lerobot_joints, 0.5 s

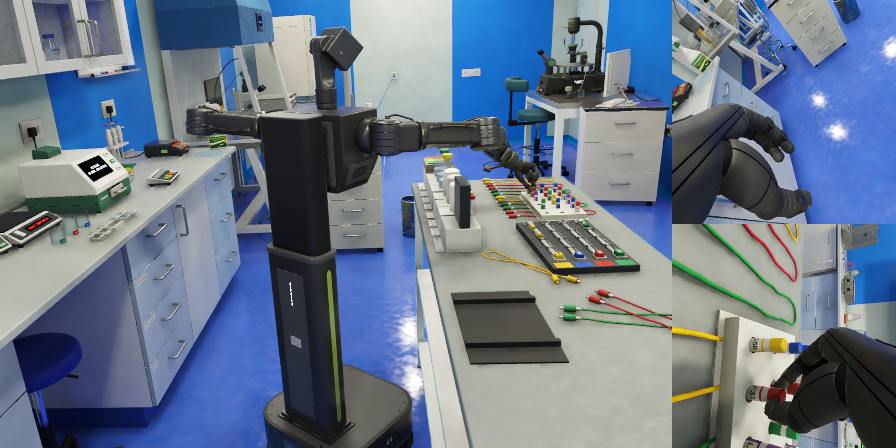R joints 87 39 -109 66 43 -66 46, 664 -392 52, -11 -57 -82, 98 -18 0, 3, tips 12 28 104, 13 50 105, 5 37 57, -8 34 51, -18 33 46. L joints 78 126 -87 133 57 -62 66, 281 532 134, 0 0 -100, -67 -74 0, 36, tips 13 -15 105, 20 -64 105, 6 -64 105, -8 -34 55, -18 -33 50. Torso joints 745. Base. Camera -1220 -1184 614, 69 64 -32, 66 -75 -6
{"right_j1.pos": 86.7, "right_j2.pos": 38.9, "right_j3.pos": -108.7, "right_j4.pos": 66.0, "right_j5.pos": 43.1, "right_j6.pos": -65.6, "right_j7.pos": 46.2, "right_grip.pos": 3, "right_thumb_x.pos": 12.2, "right_thumb_y.pos": 28.4, "right_thumb_z.pos": 104.0, "right_index_x.pos": 13.1, "right_index_y.pos": 50.2, "right_index_z.pos": 104.9, "right_middle_x.pos": 5.2, "right_middle_y.pos": 37.1, "right_middle_z.pos": 57.2, "right_ring_x.pos": -8.1, "right_ring_y.pos": 33.5, "right_ring_z.pos": 51.3, "right_little_x.pos": -18.0, "right_little_y.pos": 33.3, "right_little_z.pos": 46.0, "left_j1.pos": 78.3, "left_j2.pos": 126.1, "left_j3.pos": -86.8, "left_j4.pos": 133.2, "left_j5.pos": 56.6, "left_j6.pos": -62.1, "left_j7.pos": 66.0, "left_grip.pos": 45, "left_thumb_x.pos": 12.8, "left_thumb_y.pos": -15.1, "left_thumb_z.pos": 104.7, "left_index_x.pos": 20.0, "left_index_y.pos": -63.6, "left_index_z.pos": 105.5, "left_middle_x.pos": 5.7, "left_middle_y.pos": -63.5, "left_middle_z.pos": 105.2, "left_ring_x.pos": -8.1, "left_ring_y.pos": -34.3, "left_ring_z.pos": 54.9, "left_little_x.pos": -18.3, "left_little_y.pos": -33.1, "left_little_z.pos": 49.7, "t1.pos": 744.5, "forward.pos": 0.0, "left.pos": 0.0, "turn_left.pos": 0.0}

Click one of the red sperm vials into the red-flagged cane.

{"right_j1.pos": 93.2, "right_j2.pos": 54.8, "right_j3.pos": -104.1, "right_j4.pos": 82.9, "right_j5.pos": 46.0, "right_j6.pos": -69.4, "right_j7.pos": 50.5, "right_grip.pos": 0, "right_thumb_x.pos": 13.1, "right_thumb_y.pos": 34.6, "right_thumb_z.pos": 102.4, "right_index_x.pos": 14.1, "right_index_y.pos": 43.9, "right_index_z.pos": 103.0, "right_middle_x.pos": 5.2, "right_middle_y.pos": 37.1, "right_middle_z.pos": 54.7, "right_ring_x.pos": -8.1, "right_ring_y.pos": 34.5, "right_ring_z.pos": 49.0, "right_little_x.pos": -17.9, "right_little_y.pos": 33.8, "right_little_z.pos": 45.0, "left_j1.pos": 78.3, "left_j2.pos": 126.2, "left_j3.pos": -86.8, "left_j4.pos": 133.3, "left_j5.pos": 56.6, "left_j6.pos": -62.1, "left_j7.pos": 66.1, "left_grip.pos": 45, "left_thumb_x.pos": 12.6, "left_thumb_y.pos": -15.1, "left_thumb_z.pos": 104.9, "left_index_x.pos": 20.0, "left_index_y.pos": -63.6, "left_index_z.pos": 105.5, "left_middle_x.pos": 5.7, "left_middle_y.pos": -64.4, "left_middle_z.pos": 105.5, "left_ring_x.pos": -8.2, "left_ring_y.pos": -34.3, "left_ring_z.pos": 55.0, "left_little_x.pos": -18.1, "left_little_y.pos": -33.1, "left_little_z.pos": 49.7, "t1.pos": 744.6, "forward.pos": -0.1, "left.pos": -0.1, "turn_left.pos": 0.0}
